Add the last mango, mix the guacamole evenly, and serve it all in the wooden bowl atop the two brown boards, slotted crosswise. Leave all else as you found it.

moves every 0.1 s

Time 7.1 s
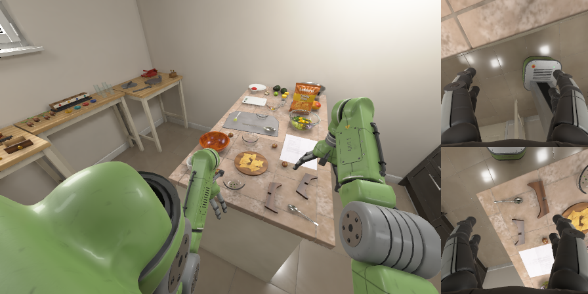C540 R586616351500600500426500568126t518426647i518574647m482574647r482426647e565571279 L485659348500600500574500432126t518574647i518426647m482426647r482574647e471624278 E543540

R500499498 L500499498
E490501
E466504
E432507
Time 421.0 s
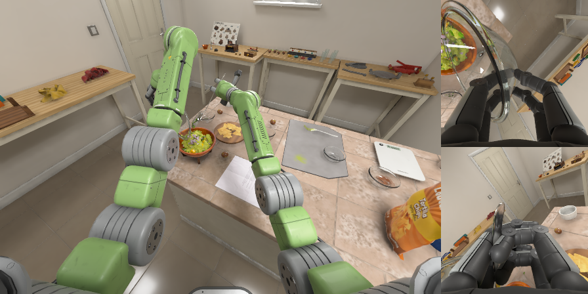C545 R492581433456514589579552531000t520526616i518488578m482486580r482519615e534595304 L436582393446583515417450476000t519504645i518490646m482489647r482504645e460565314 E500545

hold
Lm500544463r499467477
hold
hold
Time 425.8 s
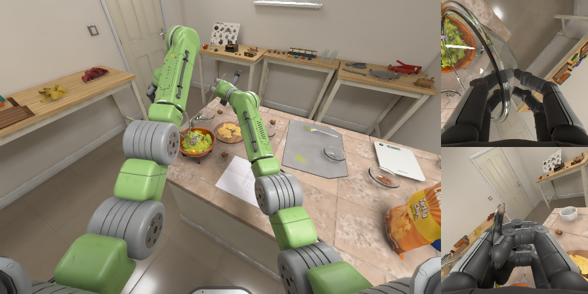C545 R492581433457513589579553531000t520526616i518488578m482486581r482519615e534595304 L436582396445582514418449475000t519504645i518490646m482489647r482504646e460563317 E500545

hold
hold
hold
hold
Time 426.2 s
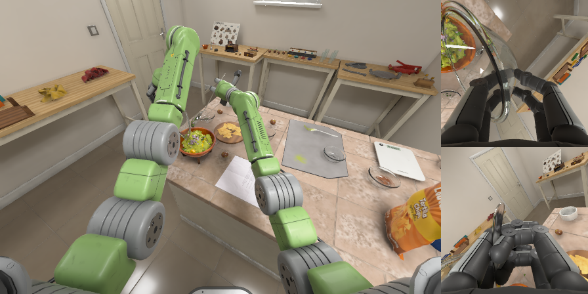C545 R492581433457513589579553531000t521526616i518488577m482486581r482519615e534595304 L436582396445582514418449475000t519504645i518490646m482489647r482504646e460563317 E500545

hold
hold
hold
hold
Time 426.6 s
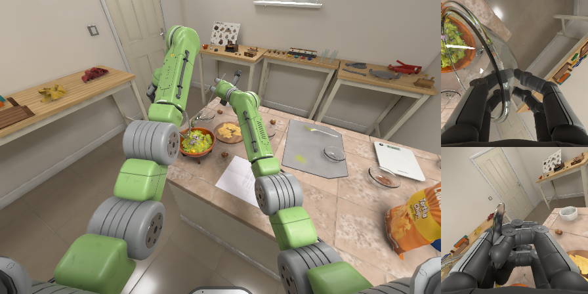C545 R492581433457513589579553531000t521526616i518488577m482486581r482519615e534595304 L436582396445582514418449475000t519504645i518490646m482489647r482504646e460563317 E500545

hold
hold
hold
hold
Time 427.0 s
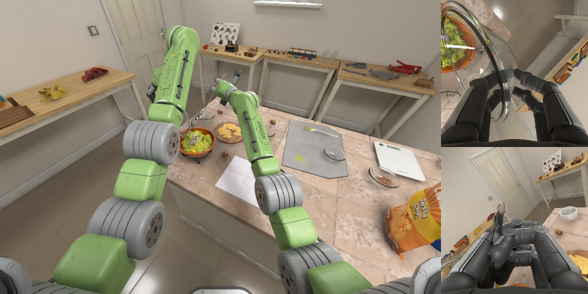C545 R492581433457512589579553531000t520526616i518488577m482486581r482519615e534595304 L436582396445582514418449475000t519504645i518490646m482489647r482504646e460563317 E500545

hold
hold
hold
hold
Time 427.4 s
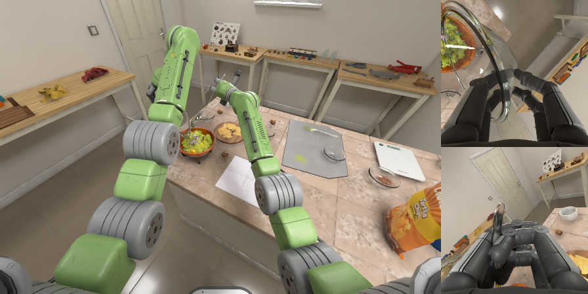C545 R492581433457512589579553531000t521526616i518488577m482486581r482519615e534595304 L436582396445582514418449475000t519504645i518490646m482489647r482504646e460563317 E500545

hold
hold
hold
hold
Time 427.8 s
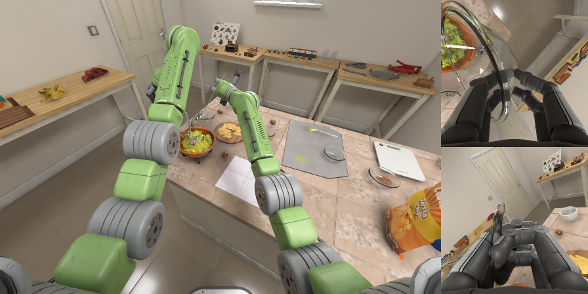C545 R492581433457512589579553531000t521526616i518488577m482486581r482519615e534595304 L436582396445582514418449475000t519504645i518490646m482489647r482504646e460563317 E500545

hold
hold
hold
hold
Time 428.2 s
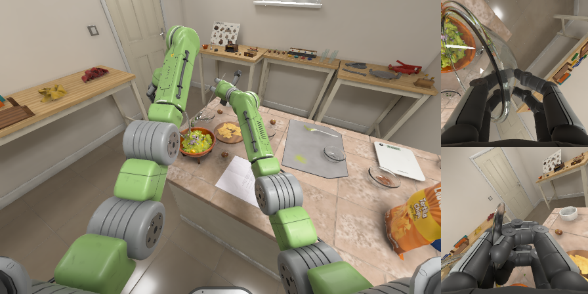C545 R492581433457512589579553531000t520526616i518488577m482486581r482519615e534595304 L436582396445582514418449475000t519504645i518490646m482489647r482504646e460563317 E500545

hold
hold
hold
hold
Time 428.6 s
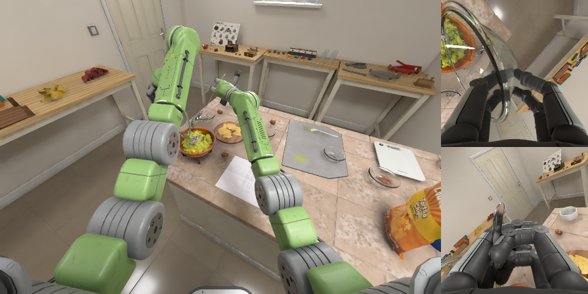C545 R492581433457512589579553531000t521526616i518488577m482486581r482519615e534595304 L436582396445582514418449475000t519504645i518490646m482489647r482504646e460563317 E500545

hold
hold
hold
hold
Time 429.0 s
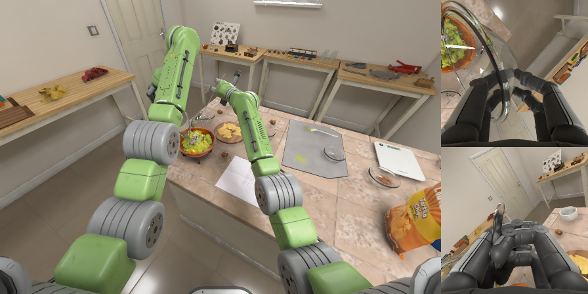C545 R492581433457513589579553531000t521526616i518488577m482486581r482519615e534595304 L436582396445582514418449475000t519504645i518490646m482489647r482504646e460563317 E500545

hold
hold
hold
hold
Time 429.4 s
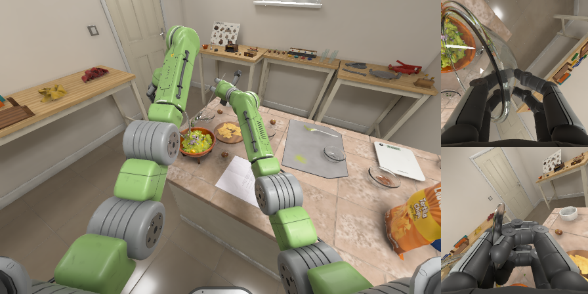C545 R492581433457512589579553531000t520526616i518488577m482486581r482519615e534595304 L436582396445582514418449475000t519504645i518490646m482489647r482504646e460563317 E500545

hold
hold
hold
hold
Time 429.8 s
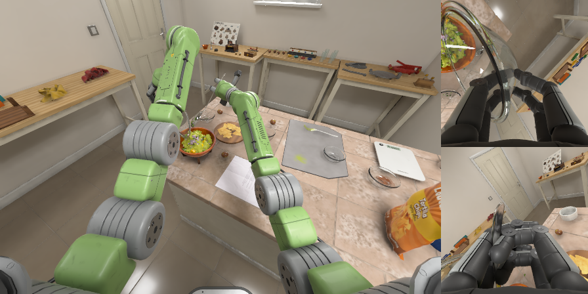C545 R492581433457512589579553531000t521526616i518488577m482486581r482519615e534595304 L436582396445582514418449475000t519504645i518490646m482489647r482504646e460563317 E500545

hold
Li500542470m500544461r500468479
hold
hold
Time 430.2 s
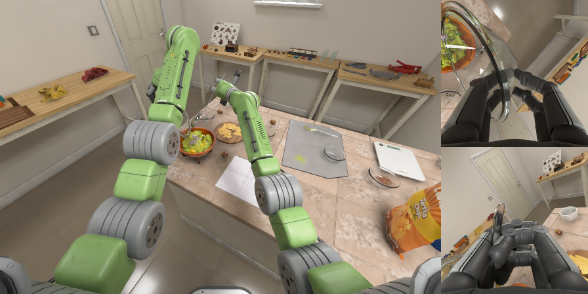C545 R492581433457513589579553531000t521526616i518488577m482486581r482519615e534595304 L436582396445582514418449475000t519504645i518490646m482489646r482504646e460563317 E500545

hold
hold
hold
hold
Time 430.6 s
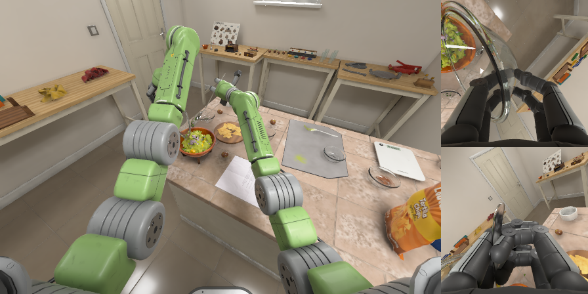C545 R492581433457512589579553531000t520526616i518488577m482486581r482519615e534595304 L436582396445582514418449475000t519504645i518490646m482489646r482504646e460563317 E500545

hold
hold
hold
hold
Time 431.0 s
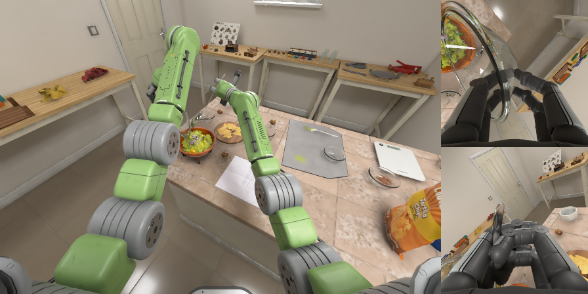C545 R492581433457512589579553531000t520526616i518488577m482486581r482519615e534595304 L436582396445582514418449475000t519504645i518490646m482489646r482504646e460563317 E500545

hold
hold
hold
hold
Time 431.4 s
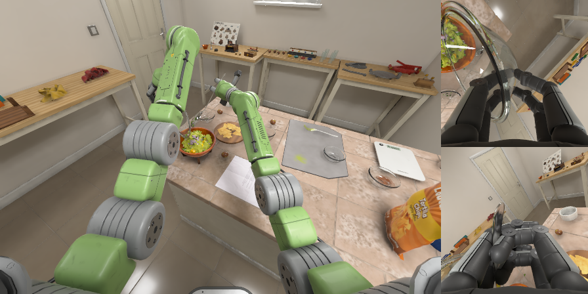C545 R492581433457512589579553531000t521526616i518488577m482486581r482519615e534595304 L436582396445582514418449475000t519504645i518490646m482489646r482504646e460563317 E500545

hold
hold
hold
hold
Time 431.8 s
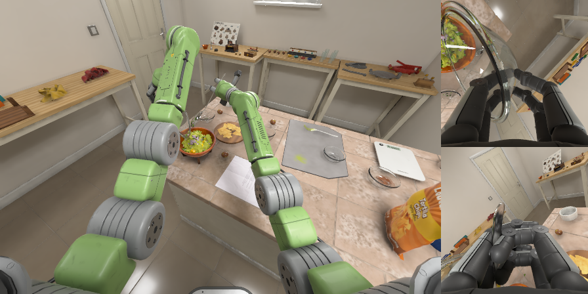C545 R492581433457513589579553531000t520526616i518488577m482486581r482519615e534595304 L436582396445582514418449475000t519504645i518490646m482489646r482504646e460563317 E500545

hold
hold
hold
hold
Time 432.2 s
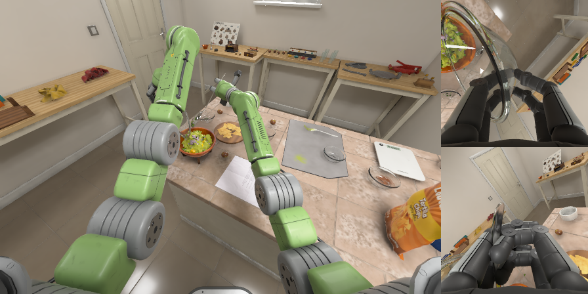C545 R492581433457512589579553531000t520526616i518488577m482486581r482519615e534595304 L436582396445582514418449475000t519504645i518490646m482489646r482504646e460563317 E500545

hold
hold
hold
hold
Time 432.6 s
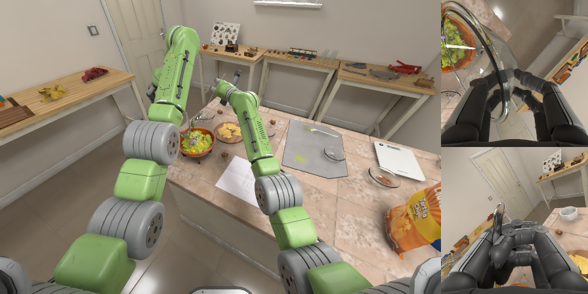C545 R492581433457513589579553531000t521526616i518488577m482486581r482519615e534595304 L436582396445582514418449475000t519504645i518490646m482489646r482504646e460563317 E500545

hold
hold
hold
hold
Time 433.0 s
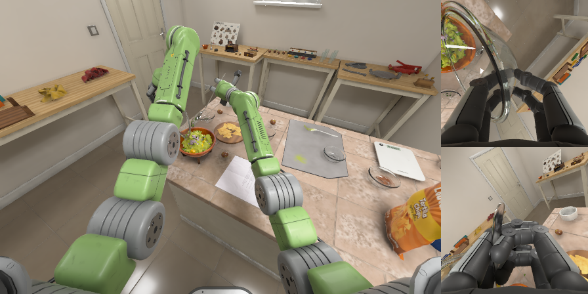C545 R492581433457512589579553531000t520526616i518488577m482486581r482519615e534595304 L436582396445582514418449475000t519504645i518490646m482489646r482504646e460563317 E500545

hold
hold
hold
hold
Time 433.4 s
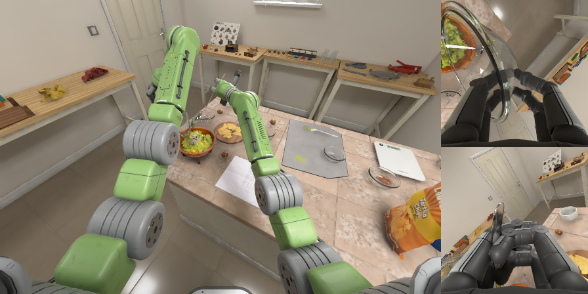C545 R492581433457513589579553531000t520526616i518488577m482486581r482519615e534595304 L436582396445582514418449475000t519504645i518490646m482489646r482504646e460563317 E500545

hold
hold
hold
hold
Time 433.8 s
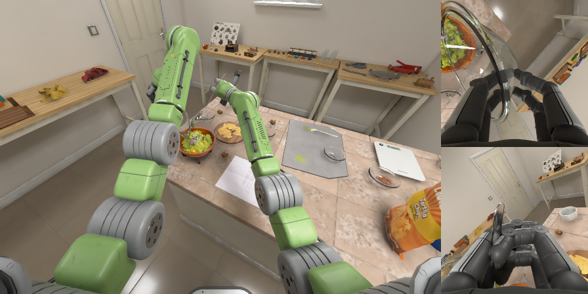C545 R492581433457512589579553531000t521526616i518488577m482486581r482519615e534595304 L436582396445582514418449475000t519504645i518490646m482489646r482504646e460563317 E500545

hold
hold
hold
hold
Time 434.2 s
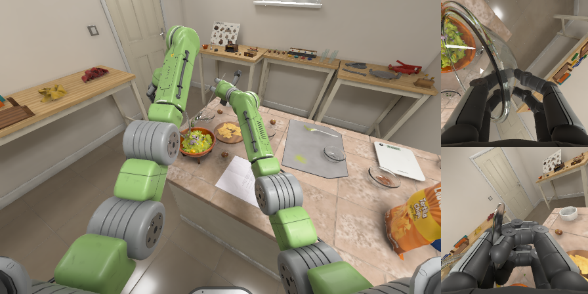C545 R492581433457513589579553531000t520526616i518488577m482486581r482519615e534595304 L436582396445582514418449475000t519504645i518490646m482489646r482504646e460563317 E500545

hold
hold
hold
hold
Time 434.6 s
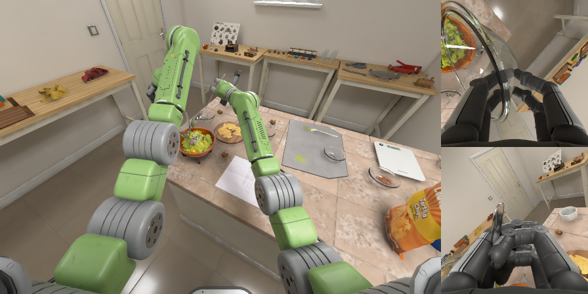C545 R492581433457512589579553531000t520526616i518488577m482486581r482519615e534595304 L436582396445582514418449475000t519504645i518490646m482489646r482504646e460563317 E500545

hold
hold
hold
hold
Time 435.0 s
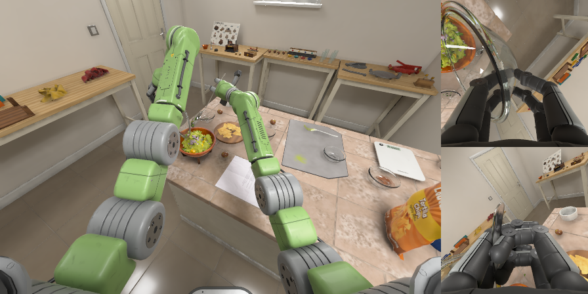C545 R492581433457513589579553531000t521526616i518488577m482486581r482519615e534595304 L436582396445582514418449475000t519504645i518490646m482489646r482504646e460563317 E500545

hold
hold
hold
hold
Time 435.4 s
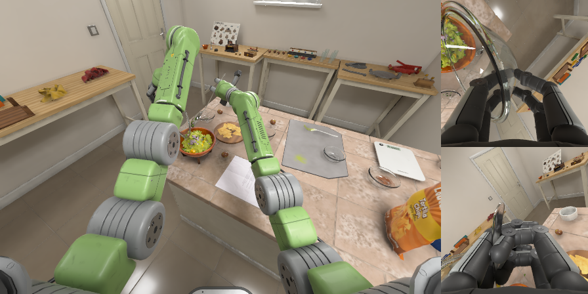C545 R492581433457513589579553531000t520526616i518488577m482486581r482519615e534595304 L436582396445582514418449475000t519504645i518490646m482489646r482504646e460563317 E500545

hold
R506498498 L495500495501500495500
R512497498 L488504493501500489500
R516495496500501499500 L480508491501500483500
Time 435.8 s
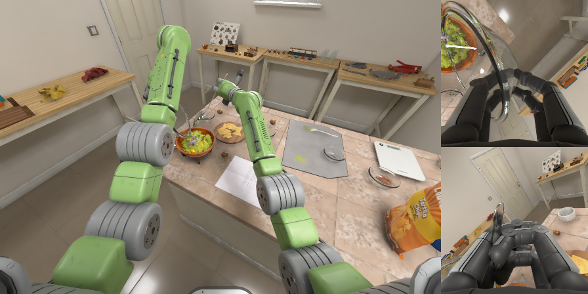C545 R495581433457513589579552531000t520526616i518488577m482486581r482519615e535595304 L432584394453587514413457475000t519504645i518490646m482489646r482504646e456563316 E500545

R517493494502502498500 L475510490502500479500
R510491487505504494500e501509492 L474511490503500477500
R501489479508506490500e495513485 L476511491502501476500
R494487473510508488500e490514480 L478511492502501476500
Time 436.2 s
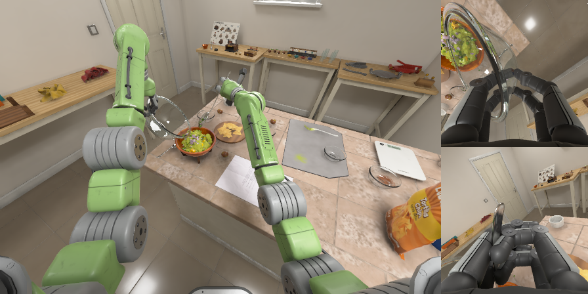C545 R499576428464509593587541529000t521526616i518488577m482486581r482519615e536598299 L422590392484597516404489476000t519504645i518490646m482489647r482504646e442563312 E500545

R491485471511509487500e493506489 L480509494503500476500e467503499
R490486470511510486500e493503489 L481511496503500476500e467507502
R490487471512510486500 L481512497502501477500
R492490475510508489500 L480513497503501477500
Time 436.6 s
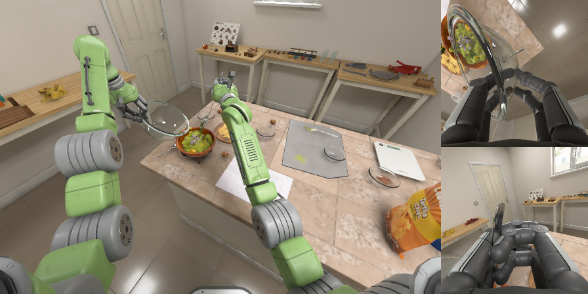C545 R495572416478499598596517522000t520526616i518488577m482486581r482519615e532604289 L415597391517597519405521476000t519504645i518490647m482489647r482505646e428565311 E500545

R495492482507506492500e495505494 L479514496503500477500e466508501
R498494490504504496500 L477514496503500478500
L476514496503500478500
L480510497502500482500e472501504
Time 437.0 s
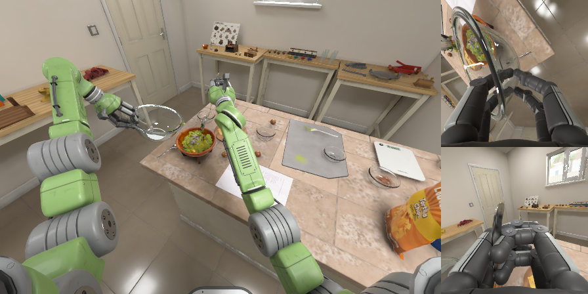C545 R494570413483495598598511518000t520526616i518488577m482486581r482519615e530606286 L405604391546586521416550477000t519504645i518490647m482489647r482505646e414568310 E500545

R502499498 L487506497502500487500e480502505
L495501497502500492500i500543468m500545460e489502503
Le496500502
L502496496
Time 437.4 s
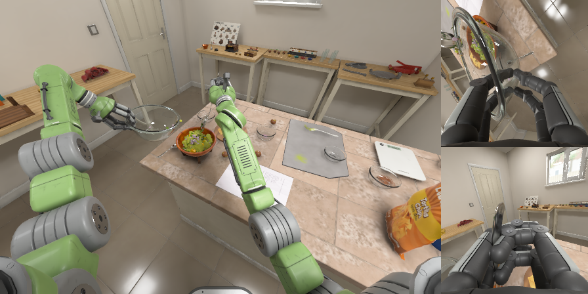C545 R494569413483495598598511518000t521526616i518488577m482486581r482519615e531606286 L402606391552583522420556478000t519504645i518490647m482489647r482505646e408568311 E500545

hold
hold
hold
hold
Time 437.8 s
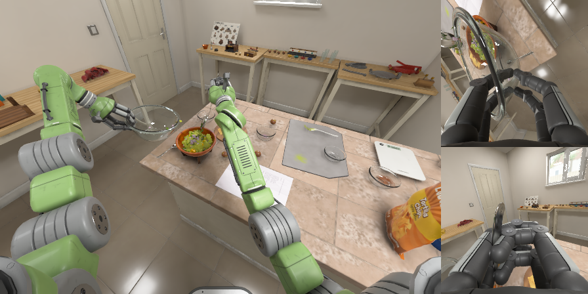C545 R494569413483495598598511518000t520526616i518488577m482486581r482519615e530606286 L402606391552583522420556478000t519504645i518490647m482489647r482505646e408568311 E500545

R501500498
hold
R502499498
hold
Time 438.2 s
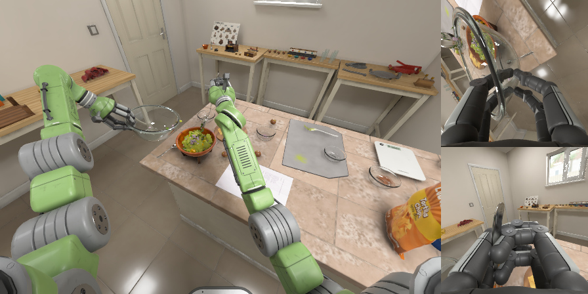C545 R494570413483495598598511518000t520526616i518488577m482486581r482519615e530606286 L402606391552583522420556478000t519504645i518490647m482489647r482505646e408568311 E500545

hold
hold
hold
hold
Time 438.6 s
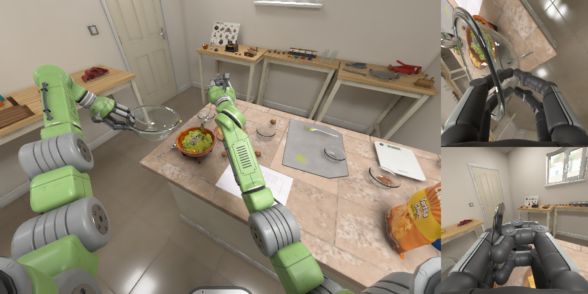C545 R494570413483495598598511518000t521526616i518488577m482486581r482519615e530606286 L402606391552583522420556478000t519504645i518490647m482489647r482505646e408568311 E500545

hold
hold
hold
hold
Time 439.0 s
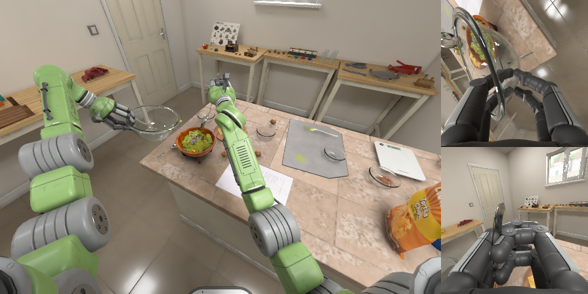C545 R494570413483495598598511518000t520526616i518488577m482486581r482519615e530606286 L402606391552583522420556478000t519504645i518490647m482489647r482505646e408568311 E500545

hold
hold
hold
hold
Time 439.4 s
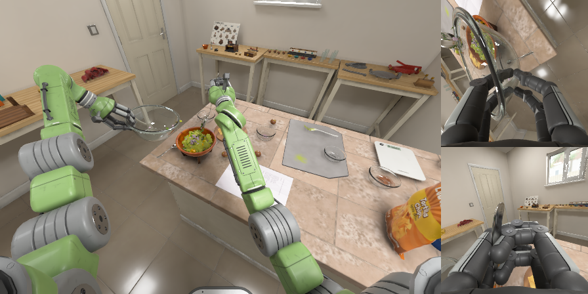C545 R494570413483495598598511518000t520526616i518488577m482486581r482519615e530606286 L402606391552583522420556478000t519504645i518490647m482489647r482505646e408568311 E500545

hold
hold
hold
hold
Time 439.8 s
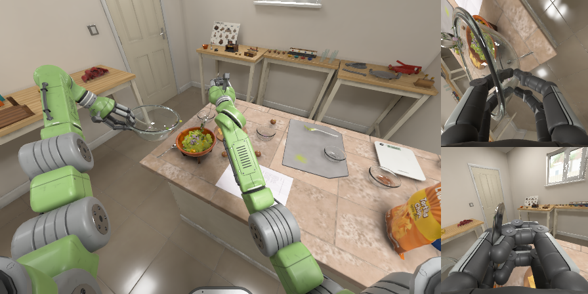C545 R494570413483495598598511518000t521526616i518488577m482486581r482519615e530606286 L402606391552583522420556478000t519504645i518490647m482489647r482505646e408568311 E500545

hold
hold
Lt499473482i500543467r500467480
hold
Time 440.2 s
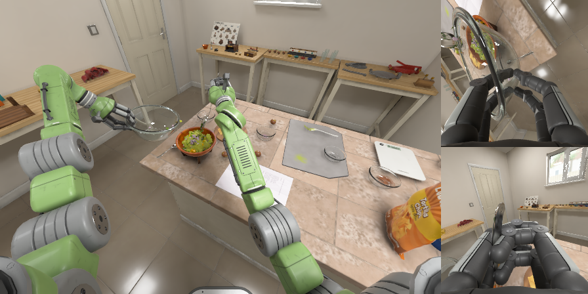C545 R494570413483495598598511518000t520526616i518488577m482486581r482519615e530606286 L402606391552583522420556478000t519504645i518490647m482489647r482506646e408568311 E500545

hold
hold
hold
hold
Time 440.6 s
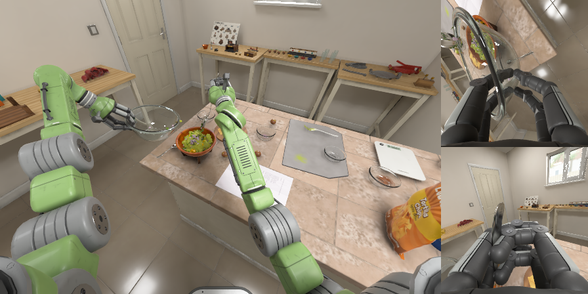C545 R494570413483495598598511518000t520526616i518488577m482486581r482519615e530606286 L402606391552583522420556478000t519504645i518490647m482489647r482506646e408568311 E500545

hold
hold
hold
hold
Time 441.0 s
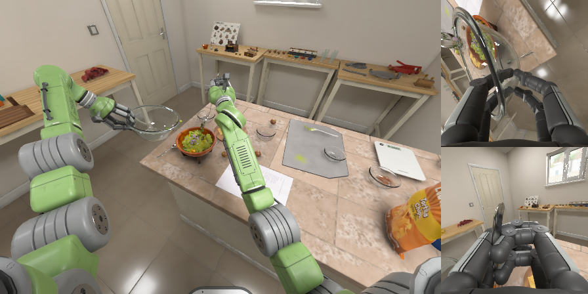C545 R494570413483495598598511518000t521526616i518488577m482486581r482519615e530606286 L402606391552583522420556478000t519504645i518490647m482489647r482506646e408568311 E500545

hold
hold
hold
hold
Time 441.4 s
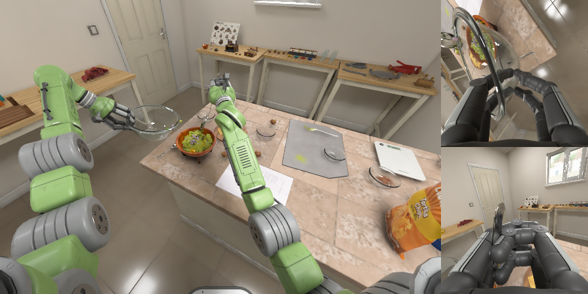C545 R494570413483495598598511518000t520526616i518488577m482486581r482519615e530606286 L402606391552583522420556478000t519504645i518490647m482489647r482506646e408568311 E500545

hold
hold
hold
hold
